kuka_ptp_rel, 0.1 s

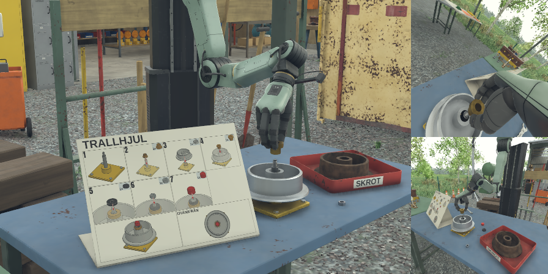R joints -24 13 99 -36 -98 64, 591 102 194, 0 0 -100, 64 -77 0, 36, tips 20 28 148, 30 83 150, 8 84 150, -13 51 67. Torso joints 827. Base. Camera 2029 -529 614, -93 27 -25, 28 96 0

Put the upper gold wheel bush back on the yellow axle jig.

PTP_REL {A1 0.01, A2 0.01, A3 -0.14, A4 0.00, A5 0.11, A6 0.06}
GRIP(20.9)
